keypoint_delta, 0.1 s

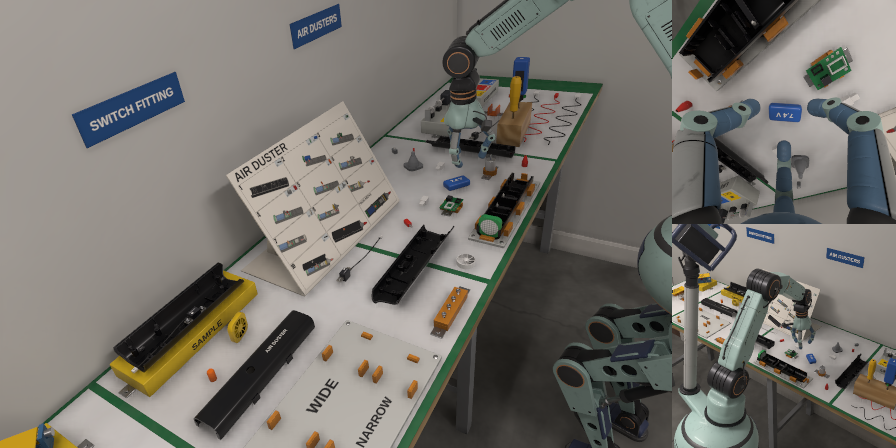R 263 579 1127, 8 100 5, -99 7 16, 59, tips 0 -37 147, 32 18 147, -33 19 147. Base. Camera 1498, -7 55 83, 99 12 0

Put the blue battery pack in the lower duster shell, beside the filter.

R500513531504500519494501475t500500500i500500500m500500500 B500500500
